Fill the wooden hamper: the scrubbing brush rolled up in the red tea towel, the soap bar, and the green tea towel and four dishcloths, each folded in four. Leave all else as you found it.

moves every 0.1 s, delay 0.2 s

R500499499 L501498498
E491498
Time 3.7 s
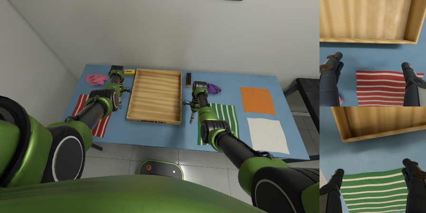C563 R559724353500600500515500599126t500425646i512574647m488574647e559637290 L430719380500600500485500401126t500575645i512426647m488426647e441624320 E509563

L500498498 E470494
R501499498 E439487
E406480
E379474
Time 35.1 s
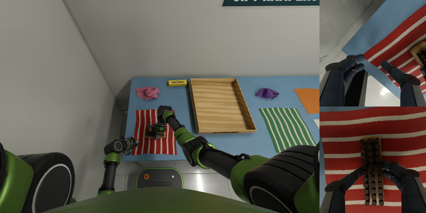C560 R491740329469595497499503600036t500473646i512525646m488528646e540646279 L455730300500600500574500568036t500527645i512474647m488474647e449646206 E500560

Rt500509498i500493498m500493498
Rt500499500i500499500m500499500
Rt500498500i500501500m500501500
Rt500497500i500503500m500502500
Rt500497500i500504500m500504500
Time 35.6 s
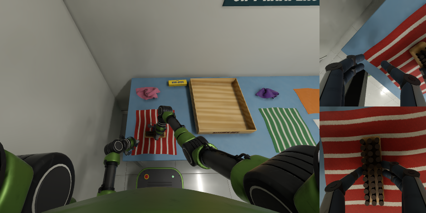C560 R491740329469595497499503600039t500472646i512526646m488529647e540646279 L455730300500600500574500568036t500527645i512474647m488474647e449646206 E500560

Rt500492500i500508500m500508500
Rt500491500i500510500
Rm500505500
hold
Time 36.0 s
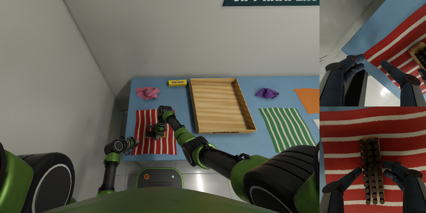C560 R491740329469595497499503600050t500466646i512531646m488534647e540646279 L455730300500600500574500568036t500527645i512474647m488474647e449646206 E500560

hold
Rm500501500
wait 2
R502491499500503500500
R503483498500506500500
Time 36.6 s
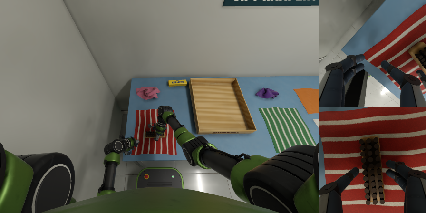C560 R491740329469595497499503600060t500461646i512538646m488538646e540646279 L455730300500600500574500568036t500527645i512474647m488474647e449646206 E500560

R504478498500508500500
R505478497500508500500
R505480498500508500500
R505482498500508500500
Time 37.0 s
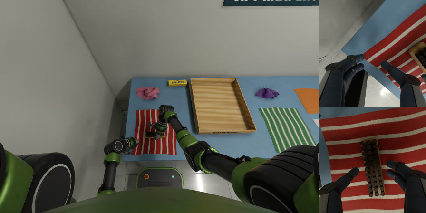C560 R492734328469595499507503600060t500461646i512538646m488538646e543648274 L455730300500600500574500568036t500527645i512474647m488474647e449646206 E500560

R505486498500508500500
R506489497500509500500t500501499m500499500
R507493497499512499500t500501500
R508495496498515499500
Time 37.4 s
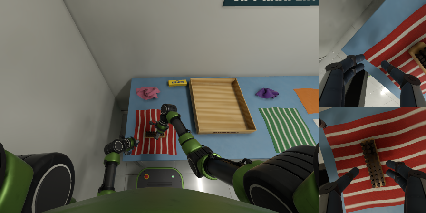C560 R494728328469595502517503599060t500461646i512538646m488538646e546651269 L455730300500600500574500568036t500527645i512474647m488474647e449646207 E500560

R509496494497517498500t500504500i500497500m500497500
R510497493497517497500t500502500i500498500m500498500 Lt500499500i500501500m500501500
R511497491497517497500t500505499i500496500m500496500 Lt500499500
R511498490497517497500t500501500i500499500m500499500 Lt500499500
